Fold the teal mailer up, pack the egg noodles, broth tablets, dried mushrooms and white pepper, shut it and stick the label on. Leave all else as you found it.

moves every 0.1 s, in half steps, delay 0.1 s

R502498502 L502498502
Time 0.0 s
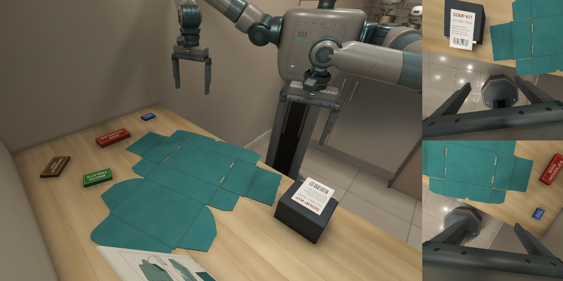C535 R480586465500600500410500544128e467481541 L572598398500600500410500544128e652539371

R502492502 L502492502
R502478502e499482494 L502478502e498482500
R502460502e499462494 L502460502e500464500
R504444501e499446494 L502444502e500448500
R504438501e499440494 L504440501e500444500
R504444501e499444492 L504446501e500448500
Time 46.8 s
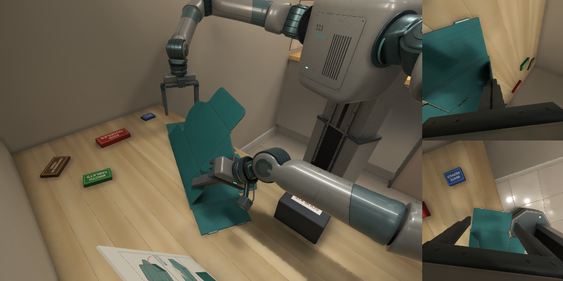C535 R467614470500600501595499532125e491509543 L488622368436566539423441474002e598569290

L495490493514500457500
L493492493514500457500
L493492493514500457500
L491494494514500457500
L491494494514500457500
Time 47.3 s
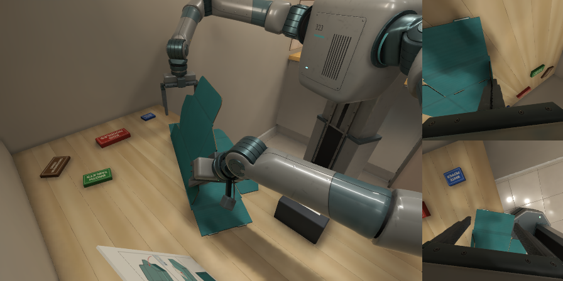C535 R467614470500600500595500532125e492509543 L486620367458578547410469470002e587560290

L489496494512500457500
L489498496513500459500
L487498496513500459500
R509498496498500500500 L487500496513500459500
R536502473490500502500 L487502496513498459500
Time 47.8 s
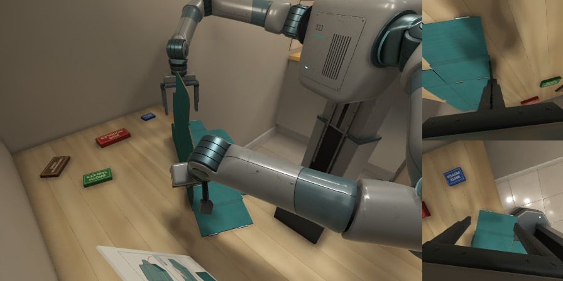C535 R467614470500600500595500532125e492509543 L483619366482582555405500469002e574558296

R567508447482500501500 L487502496511498461500
R592512426476500503500 L487502496511498461500
R604514415474498503500e492520491 L487502496511500463528
R607512410472498503500 L489502498509500474500
R611512410472498501500 L495498493
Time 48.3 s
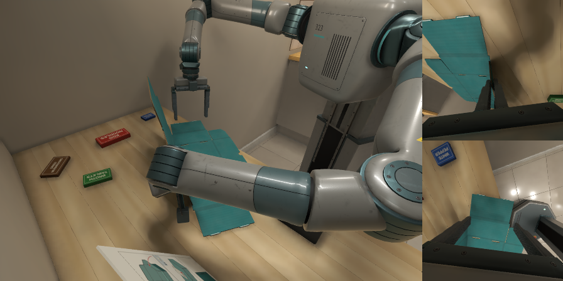C535 R482616457498599487594506532125e491512542 L481620365503579562408527470030e562557305

R611512410472498501500 L508482458
R613512411470498502500 L520464421
R613512409470498502500e483558467 L529456405494504501500e518482476
R608510414472498501500e483562463 L533456414489510504506e522460467
R579506436478498500500e488548470 L537466450481520508500
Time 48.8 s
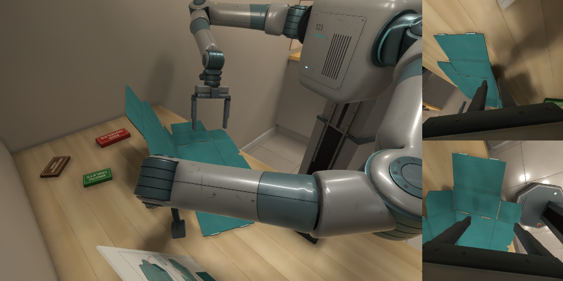C535 R504619440497595469594514531125e488522537 L483615353505579561408528472037e564554301

L539472482474528511504
R520500486494500499500 L540478507468534514500
L540480519466536515505
L541480521466536515500
L540480519466536515504
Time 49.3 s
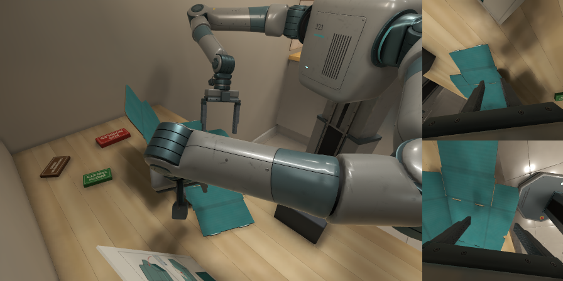C535 R509619435497593463594515531125e487526535 L491610352509590542402515487046e566546297

L540480519466536515500
L538480519466538515504
L537480522466538515500
L533480524466538515505
L528482527466538515500
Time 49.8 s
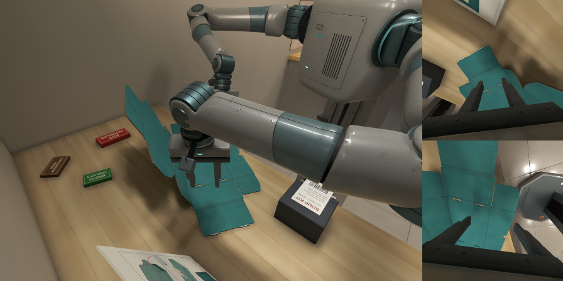C535 R509619435497593463594515531125e487525535 L498607355506598518401504510059e565540297

L522486530468538514508
L515490534474540513500
L508494541481542510510
L499496549489546506500
L494502554494550503510
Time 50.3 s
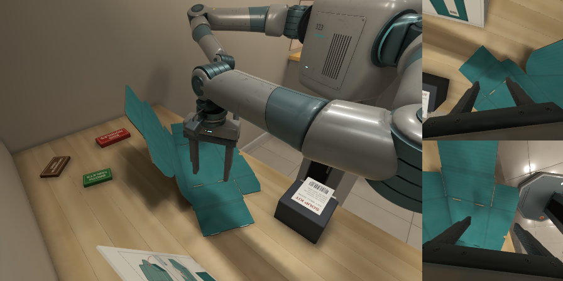C535 R509619435497593463594515531125e487525535 L500605362500600501407500536077e559536300

L487506559498552500500
L482510565500552500511
L476512568500552500500
L474512568500552500510
L474512568500552500500
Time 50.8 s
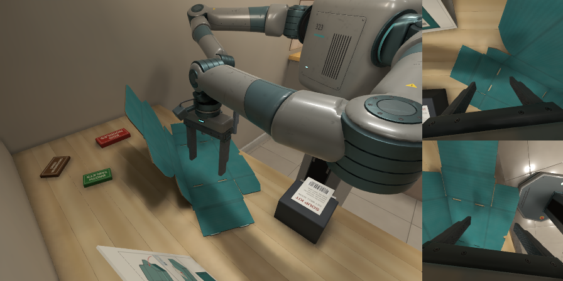C535 R509619435497593463594515531125e487525535 L496607375500600500425500566107e550537309

L474514568500552500510
L474514568500552500500
R502498500 L472514568500552502510
L474516566500552502500
L475526562500550502500
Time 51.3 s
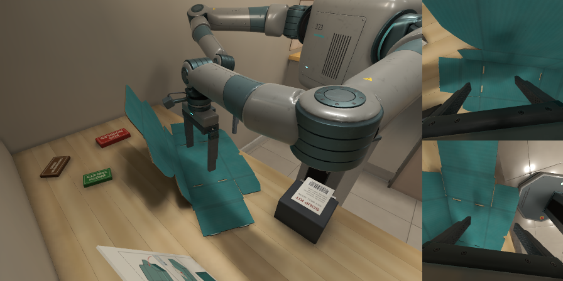C535 R509619435497593463594515531125e487525535 L491610388500600500453500588127e541539320

L482556546500538500500
L490582530
L496574513
hold
hold
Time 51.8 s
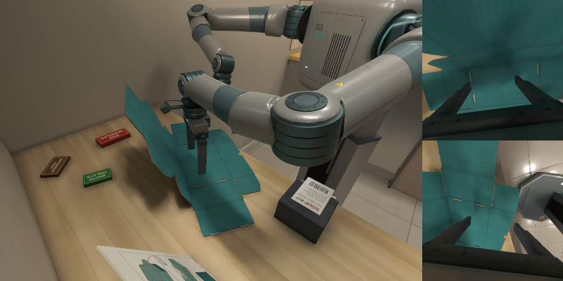C535 R509619435497593463594515531125e487525535 L488622394501600499468501595127e538545326

hold
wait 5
L504498497
hold
hold
hold
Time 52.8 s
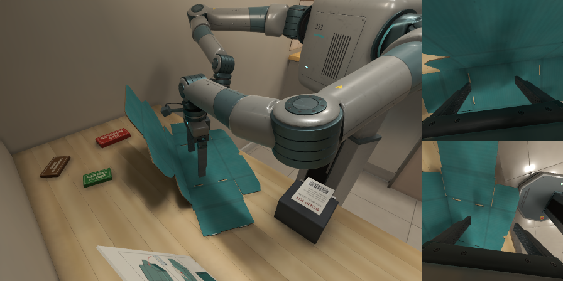C535 R509619435497593463594515531125e487525535 L488623394500600500468500595127e538545326

R512530500500502500500 L506526499500504500500
R522560498500504500500 L510552498500506500500
R524574496500504498500 L510562498
R515566495502504498500e497552482 L508552499
R507548495501502496500e497530484 L504532499
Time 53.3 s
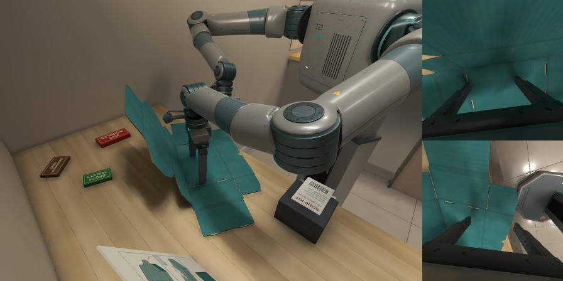C535 R511629435497593463595514529125e487534533 L489630394501600500471500596127e539550327

R501536496e497518484
R499524496501500496500 L506516497500500500500
R498518498501500496493
R495516497
R498516498503500493493
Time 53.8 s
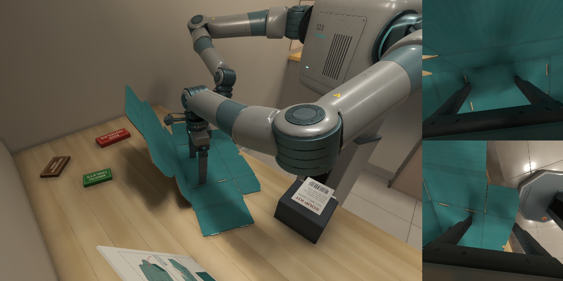C535 R511632434496593463595515528118e487536532 L489631394500600500471500596126e539550327

hold
R502516500504500489493
R502510500508500478500
R502502500514500465493
R500496500516500454500
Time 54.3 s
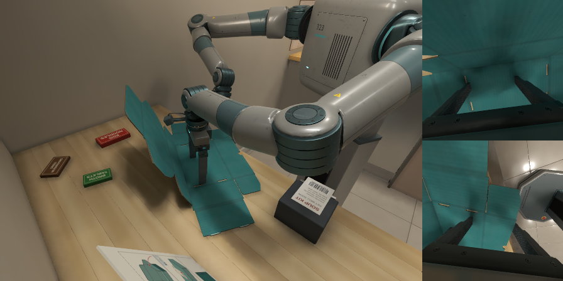C535 R510631434501593464595510529114e486533531 L489631394499600500471500596126e539550327

R500492500517500450500
R496492499517500450500e486462460
R493490497517500450500
R491492498517500450492
R489492496517500452500
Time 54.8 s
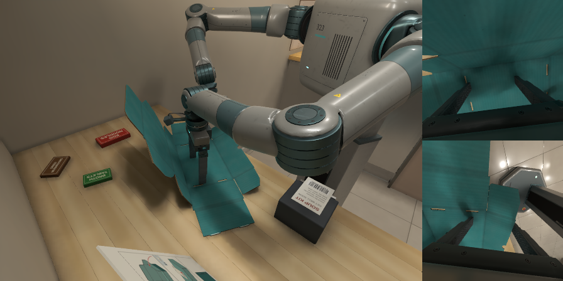C535 R509626434530592473593478529110e484525526 L489631394499600500471500596126e539550327

R491498496511500463500
R495504497508502476493
R498510498504502489500
hold
R500514500502502498493
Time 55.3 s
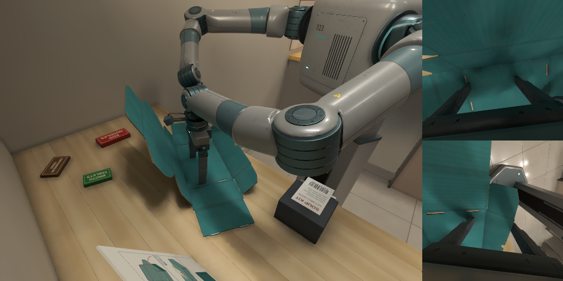C535 R508624433543587477589464528105e484527524 L489631394500600500471500596126e539550327

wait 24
R489488498500502508485
R477464496496502519500e502456512 Le502510502
R458450492492502532484e505438513
R446444484487500539500e507434513
R439452481486500543500 Le500504502
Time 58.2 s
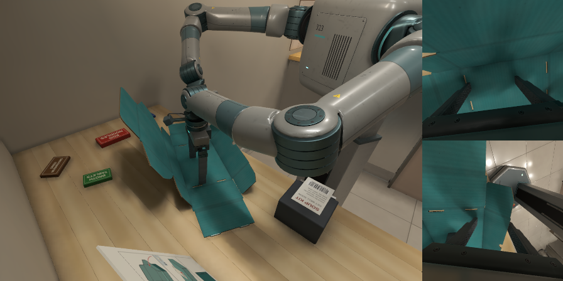C535 R505620433534591475592473528086e484520526 L489631394500600500470500595127e539550327

R437462479486500543500
R433474478490500534500
R431488479492500524500
R428506477
R428520477498502509500
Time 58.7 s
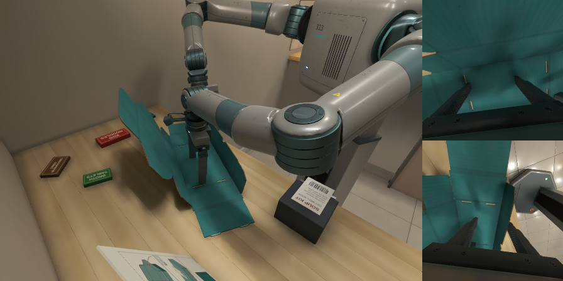C535 R493614429513594468595497530086e485514527 L489631394500600500470500595127e539550327

R435536478
R443542480
R461538487
hold
hold
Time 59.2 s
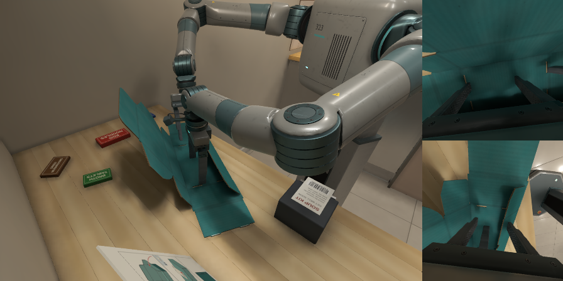C535 R482620426511594468596498529086e483519523 L489631394500600500470500595127e539549327

hold
hold
hold
hold
hold
